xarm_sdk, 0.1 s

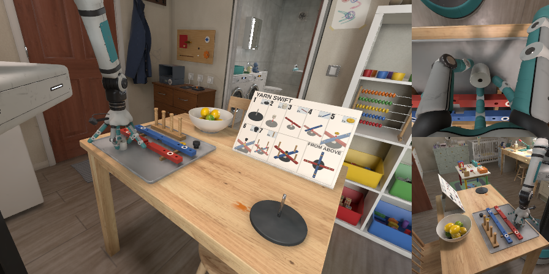R 216 455 786, 0 -1 -100, 26 97 -1, 51, tips 0 -34 146, 112 -36 130, 20 27 147, -20 27 146, -112 -36 130. Base. Camera 394 -360 1175, 21 89 -40, 98 -19 8
arm.set_servo_cartesian([215.9, 454.8, 785.5, -179.7, 0.1, 164.8])
arm.set_gripper_position(274)
arm.move_thumb(0.0, -33.8, 146.3)
arm.move_index(111.9, -36.4, 130.0)
arm.move_middle(20.0, 26.9, 146.6)
arm.move_ring(-19.6, 26.9, 146.4)
arm.move_little(-111.9, -36.4, 130.1)
base.move(0.0, 0.0, 0.0)

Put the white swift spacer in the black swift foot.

arm.set_servo_cartesian([216.9, 454.9, 785.8, -179.8, 0.1, 164.8])
arm.set_gripper_position(265)
arm.move_thumb(0.0, -32.8, 146.3)
arm.move_index(112.9, -36.4, 129.0)
arm.move_middle(19.0, 25.9, 146.6)
arm.move_ring(-19.2, 26.6, 146.8)
arm.move_little(-112.9, -36.4, 129.1)
